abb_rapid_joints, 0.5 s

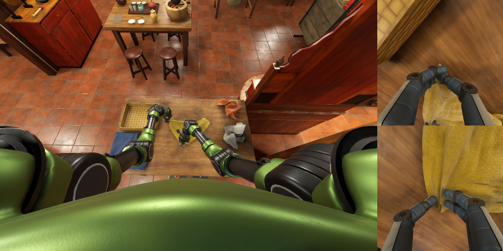R joints -30 11 56 37 -83 62, 389 31 819, 2 -1 -100, 74 -67 2, 12, tips 0 -14 145, 12 14 147, -12 14 147. L joints 1 16 54 41 -50 108, 578 175 847, 0 -1 -100, 64 -76 0, 0, tips 0 -1 143, 12 5 143, -12 -6 147. Torso joints 828. Base. Head 0 66. Camera 93 1 1811, 41 0 -91, 0 -100 0
T_ROB_R: MoveAbsJ [-30.1,11.2,56.4,37.1,-82.7,62.4], vmax, fine, tool0;
T_ROB_R: g_MoveTo 11.5;
T_ROB_R: Set_thumb [0.0,-14.5,145.3];
T_ROB_R: Set_index [11.5,14.3,147.1];
T_ROB_R: Set_middle [-11.5,14.0,146.6];
T_ROB_L: MoveAbsJ [1.1,16.2,54.3,40.8,-50.4,108.0], vmax, fine, tool0;
T_ROB_L: g_MoveTo 0.0;
T_ROB_L: Set_thumb [0.0,-0.7,142.9];
T_ROB_L: Set_index [11.5,4.9,143.0];
T_ROB_L: Set_middle [-11.5,-5.6,147.2];
Set_torso [828.4];
Set_base [0.0,0.0,0.0];
Set_head [0.0,65.8];

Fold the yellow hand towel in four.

T_ROB_R: MoveAbsJ [-30.8,10.9,56.4,37.3,-82.2,62.7], vmax, fine, tool0;
T_ROB_R: g_MoveTo 0.0;
T_ROB_R: Set_thumb [0.0,-8.7,145.7];
T_ROB_R: Set_index [11.5,5.4,146.4];
T_ROB_R: Set_middle [-11.5,8.1,146.7];
T_ROB_L: g_MoveTo 0.6;
T_ROB_L: Set_thumb [0.0,-27.7,123.0];
T_ROB_L: Set_index [11.5,22.3,131.5];
T_ROB_L: Set_middle [-11.5,24.0,129.6];
Set_head [0.1,65.8];
